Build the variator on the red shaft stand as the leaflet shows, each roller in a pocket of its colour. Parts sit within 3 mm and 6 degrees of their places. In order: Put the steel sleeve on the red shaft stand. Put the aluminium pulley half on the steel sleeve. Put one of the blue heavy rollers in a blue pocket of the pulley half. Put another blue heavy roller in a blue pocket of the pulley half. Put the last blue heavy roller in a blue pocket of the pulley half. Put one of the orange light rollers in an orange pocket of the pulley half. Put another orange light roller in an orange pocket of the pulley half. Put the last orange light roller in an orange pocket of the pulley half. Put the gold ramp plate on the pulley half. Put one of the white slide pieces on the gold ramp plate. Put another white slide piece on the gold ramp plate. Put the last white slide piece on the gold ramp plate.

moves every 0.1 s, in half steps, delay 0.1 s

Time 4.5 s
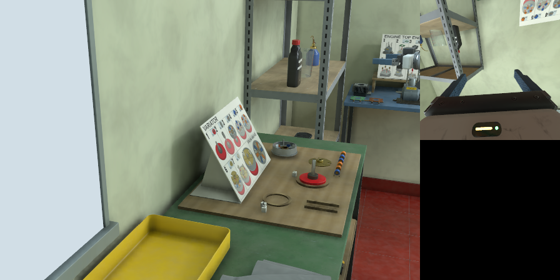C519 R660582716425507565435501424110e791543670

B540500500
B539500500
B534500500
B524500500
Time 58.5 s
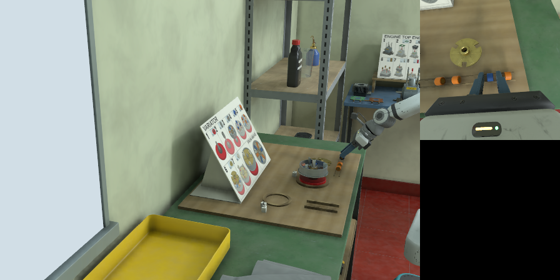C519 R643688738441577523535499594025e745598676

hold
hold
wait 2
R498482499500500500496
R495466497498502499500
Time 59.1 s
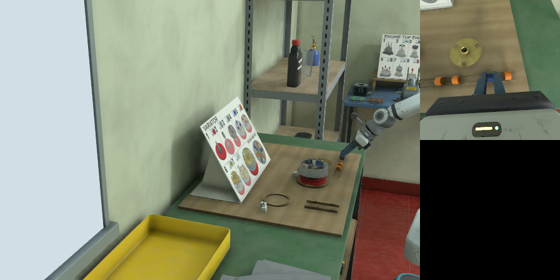C519 R643688738441577523535499594014e745598675

R485454486493504493500
R470452472489508488500
R451456457485512483500
R438462444481516481500
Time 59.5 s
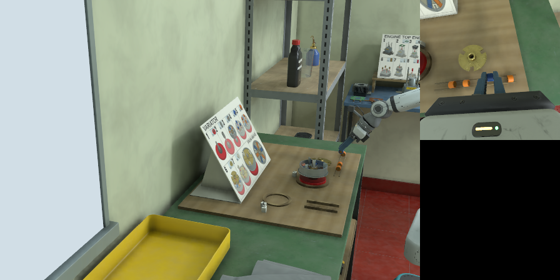C519 R639678734447582521540502592014e745598678

R427470435480518480500
R426476427481518478500
R431480418481518478500
R437480413481520478500
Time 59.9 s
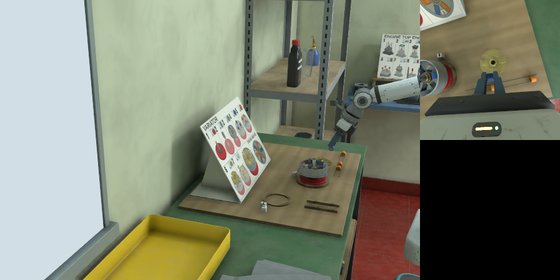C519 R623672719464592515553507585014e730598684

R446478406482520477500
R451480402483520475500
R460482399484520476500
R466488396486520474500
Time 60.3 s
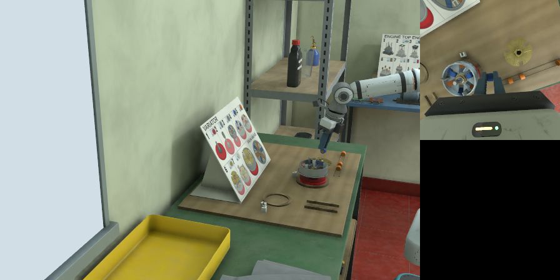C519 R611667699483598508567505574014e712600685

R471504404486520477500
R474522417488516481500
R485530448491510487500
R494530480
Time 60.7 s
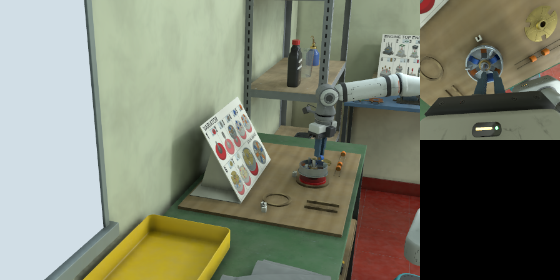C519 R606668681498600502576500565014e700604682

R499518497498502499500
hold
hold
hold
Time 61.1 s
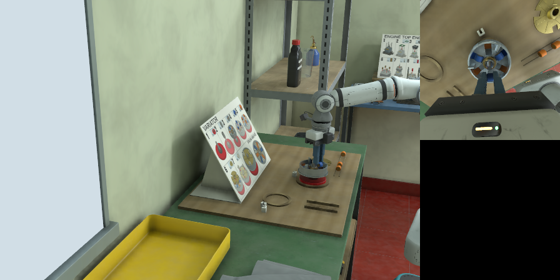C519 R605672678501600501577499563014e698605682

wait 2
R502504501
R502508501
R500510500501500498500
R500510500
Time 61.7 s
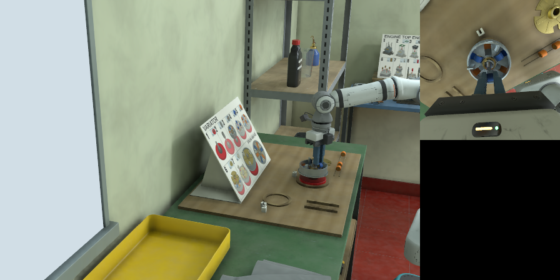C519 R605674678501600501577498563014e697605682

R500512500
R502512501
R500510500
R500510500
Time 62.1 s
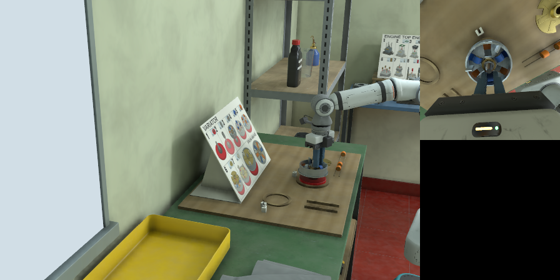C519 R605676678502600501577498563014e697605681

R500510500
R500510500
hold
hold
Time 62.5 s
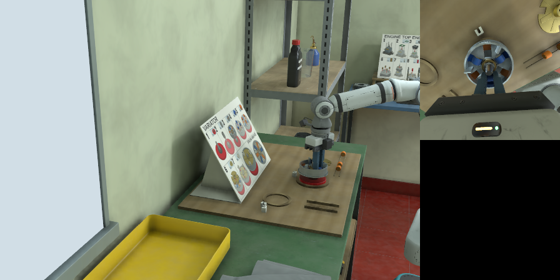C519 R605678678502600501577498563014e697605681

hold
hold
hold
hold
hold
R500500500500500500510
R500500500500500500504
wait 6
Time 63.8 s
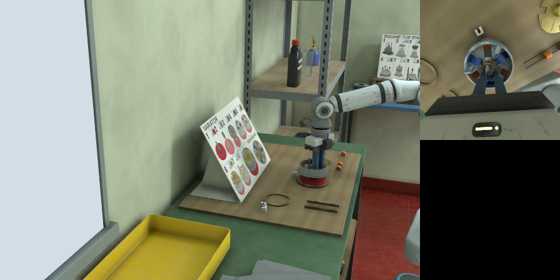C519 R605678678502600501577498563018e697605681

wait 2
R500484500
R500466500
R503448502501498503500
R509440508503494507500
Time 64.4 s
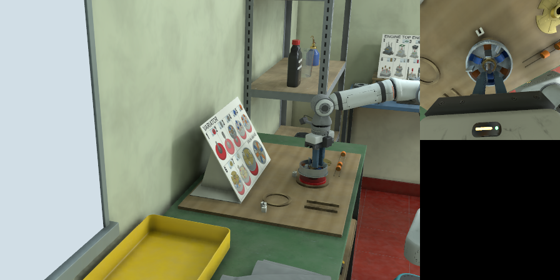C519 R605673678501600501577498564018e698605682

R532456525506486516500
R550480541509478523509
R562502548513476525500
R562520551514476526500
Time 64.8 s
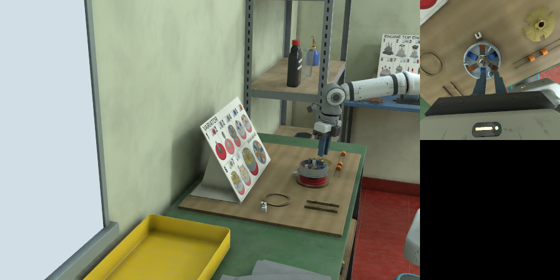C519 R613666685488599506569504573018e716599683

R562528551516476527500
R562528551517476525500
R561528550518476523500
R561530550518478523500
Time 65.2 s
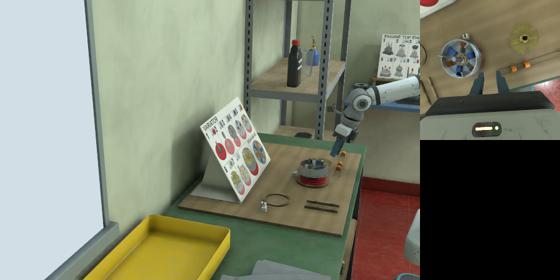C519 R626672696467594513553507585027e740598683

R555538547521480523500
R543548541522480521500
R518554531516486515500
R500554519509492508500
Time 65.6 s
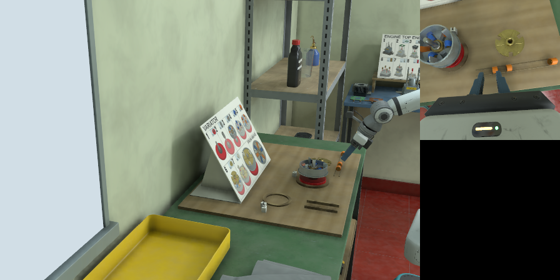C519 R637681705449584520538501593027e753599680

R490546508
R492534505
R496518502
R497506501
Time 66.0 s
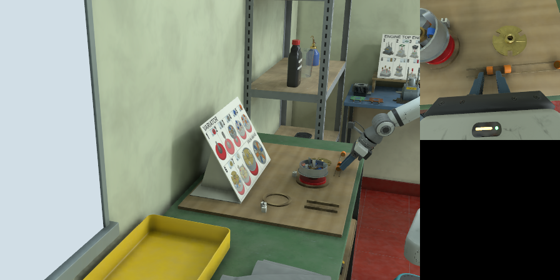C519 R636690707447582521535499594027e748599681

hold
hold
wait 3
R500500500499500502485
hold
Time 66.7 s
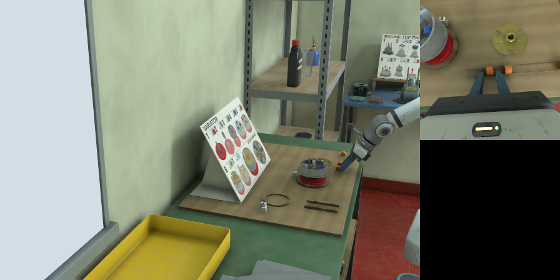C519 R635691707447582521536500593027e748599681

hold
hold
hold
R500500500500500500496
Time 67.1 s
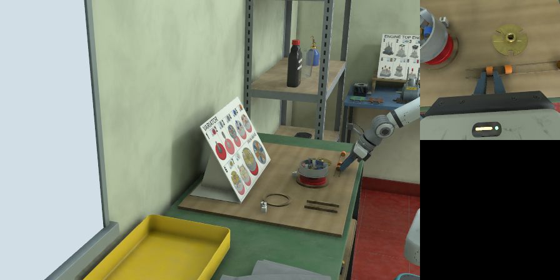C519 R635691707447582520536500593014e748599681

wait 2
R500482500
R497464498498502496500
R485444490490510489500
R469436482483518482500
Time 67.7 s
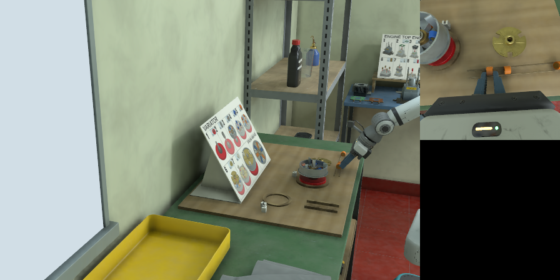C519 R635685707449584520537501593014e749599681

R451442473479520477500
R439454466480522476500
R430464461480522476500
R430468458482524477500
